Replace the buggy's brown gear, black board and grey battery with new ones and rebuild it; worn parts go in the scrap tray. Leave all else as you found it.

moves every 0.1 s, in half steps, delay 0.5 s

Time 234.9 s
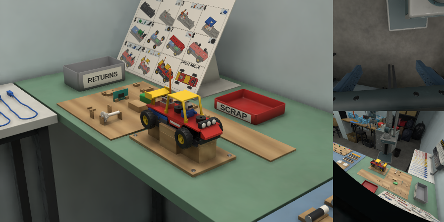C523 R461558308501600500417500555110e380474285

hold
B502500501
B507500504
B514500510
B522500515
B529501520
B536501524
R500500502 B542501527
B547501529
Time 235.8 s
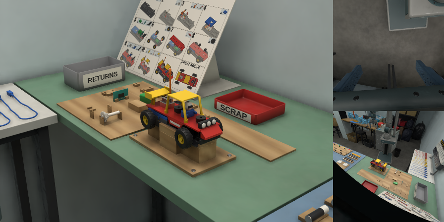C523 R462558310501600500416500555110e381474286

B553502534
B558502538
B562502540
B566503542
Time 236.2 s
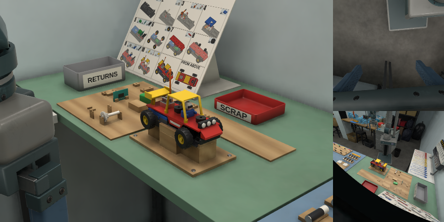C523 R467558326501600501413500550110e387474296

B569503545
B571503545
B573503545
B574504548
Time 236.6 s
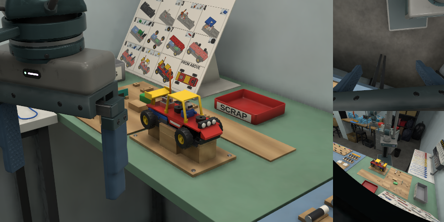C523 R474558355501600500409500540110e396474316

B574504548
B573503546
B572503544
B570503545
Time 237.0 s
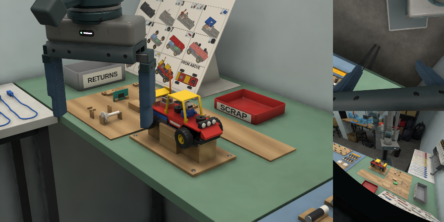C523 R478558393500600501404500528110e406474343

B568503544
B564503540
B560503538
B555502535
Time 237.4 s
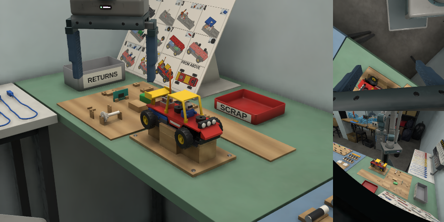C523 R477558433500600501401500514110e413474374

B550502530
B544502527
B538501524
B532501518
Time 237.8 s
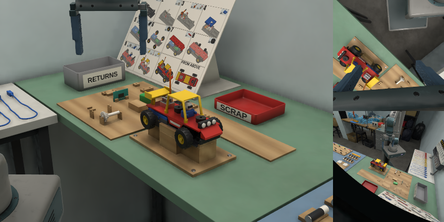C523 R471558470500600500400500501110e415474403

B525501515
B518501512
B510501506
hold
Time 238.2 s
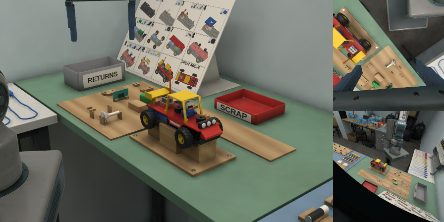C523 R464558496500600500400500492110e414474425

hold
hold
hold
R511494496500504500500 B500500500
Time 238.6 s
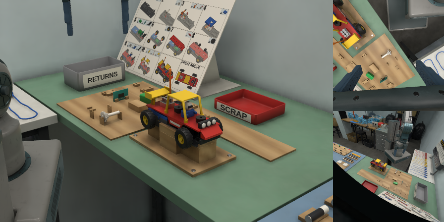C523 R460558507500600500401500488110e413474436

R526490489500512500500
R538494484500536500500
R545500483500564500460
R553502481500586500460
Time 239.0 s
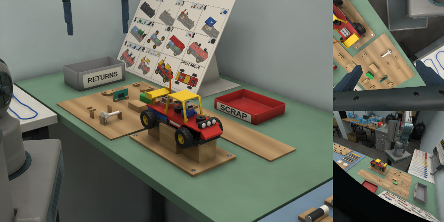C523 R460558507500600501401500488110e413474437

R559504478500598500464
R560508476500602500500
R562510475500604500500
R562510475498604500500
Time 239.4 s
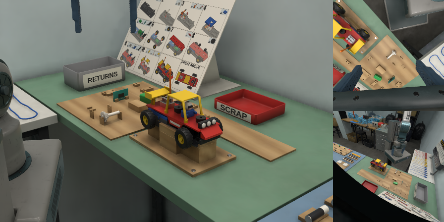C523 R466557505500600501400500507110e413474438

R560510476498604500500
R560512476500604498500
R560514476500602498500
R560516476500602500500
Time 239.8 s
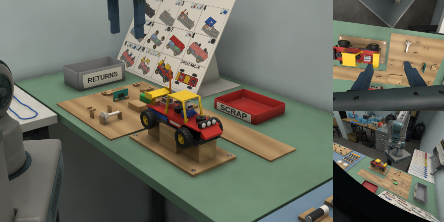C523 R478558500500600501429499571062e414473444

R560518476500602500500
R555520479500598498500
R547522480498586498500
R536526487500556500500
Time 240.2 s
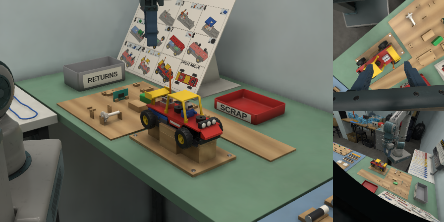C523 R490560495500600500489500599062e419474451

R526526489500526500500
R513516493500508498500
hold
hold
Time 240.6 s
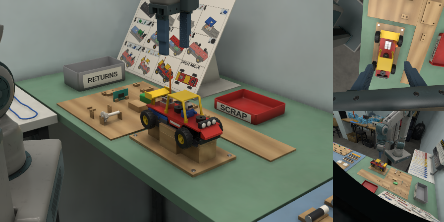C523 R502564490500600500559500580062e426475460

R500500500500500500500
R500504498
R498514490
R496528480
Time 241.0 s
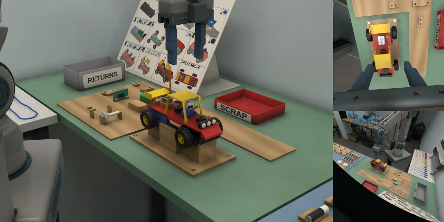C523 R508569488500600500579500562062e430477465

R496546472
R496560470
R498562482
R499556494
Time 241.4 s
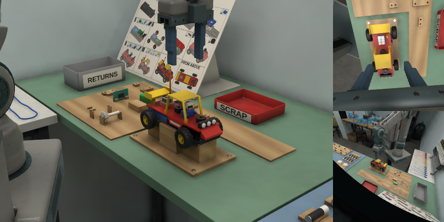C523 R508570488500600500579500562062e430477465

R500546498
R498536500
R498522500
R500510500500498500460
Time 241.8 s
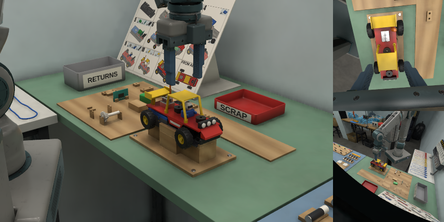C523 R507580482500600500579500561062e432478466

R500502500500498500460
R500500500500500500460
R500500502500500500490
R500500500500500500490
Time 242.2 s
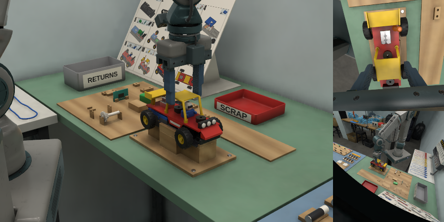C523 R507589482500600500579500562062e436480470

R500500500500496500490
R500500500500494500500
R500496502500494500500
R500494502
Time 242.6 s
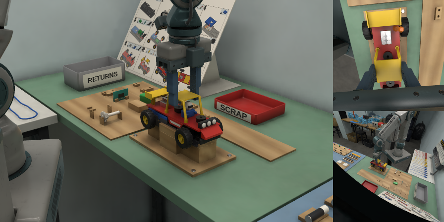C523 R507590482500600500578500562048e437480471

R500492502
hold
hold
hold
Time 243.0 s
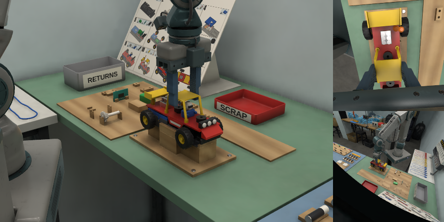C523 R507590482500600500577500563048e437480471

hold
hold
R500496500502502500500
R500490500502506500500
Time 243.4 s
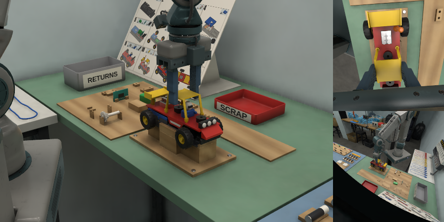C523 R507589482500600499577500564048e437480471

R500474500
R503458504
R513436516
R526424536
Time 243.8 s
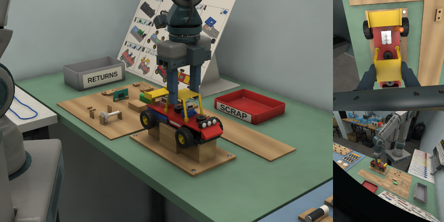C523 R507589482500600499577500564048e437480471

R538442568
R544474595
R539510614
R526536619
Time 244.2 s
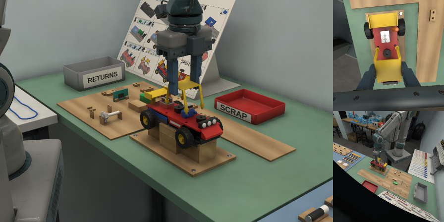C523 R508582483500600500578500562048e434479468

R510552618
R495562615
R479570610
R468574604
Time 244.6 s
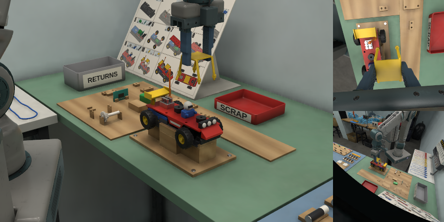C523 R516572499500600500578500562048e436480473

R459574592
R456570576500500500500
R466558552
R477542529
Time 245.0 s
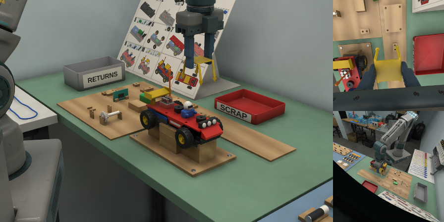C523 R517584523500600500578500562048e443489489

R490522510
R496508503
hold
hold
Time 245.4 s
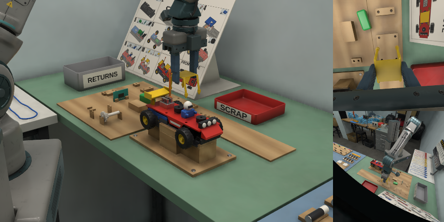C523 R508599542500600500578500562048e442497502

R500514500
R502528500
R502526500
R500510500
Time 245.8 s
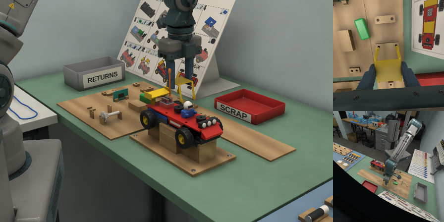C523 R506603544500600500578500562048e442499505

R500504500
R500504500
R500504500
hold
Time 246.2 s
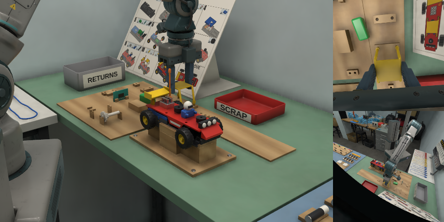C523 R506607544500600500578500562048e443501506

hold
R500502500500500500514
hold
hold
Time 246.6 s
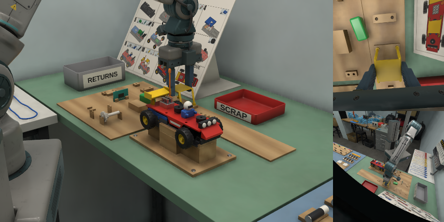C523 R506608544500600500578500562048e443501506

hold
R500490500
R500476500
R508462488
R521456471
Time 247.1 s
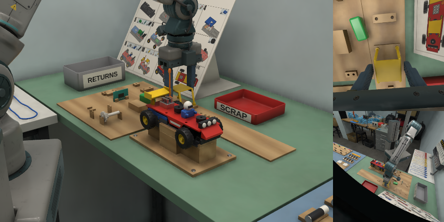C523 R506608544500600500578500562062e443501506

R536454446500500500478
R545454422
R546458403
R538462392
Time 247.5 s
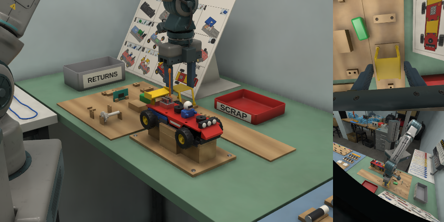C523 R506606544500600500578500562062e443500506

R524466387
R510470386
R495474385
R483478383
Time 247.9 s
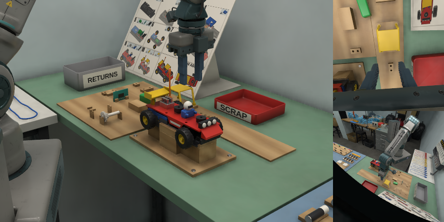C523 R514595531500600500578500562040e444496499

R470484390
R461492400
R462502422
R472514451
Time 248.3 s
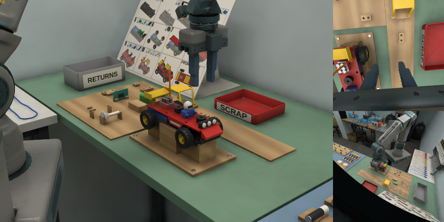C523 R519589507500600500578500562040e445489487

R483516477
hold
R500502498
hold
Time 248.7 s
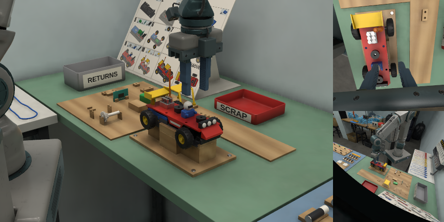C523 R512586484500600500578499562040e439482474

R500500500
R500508500
R500522500
R500534500
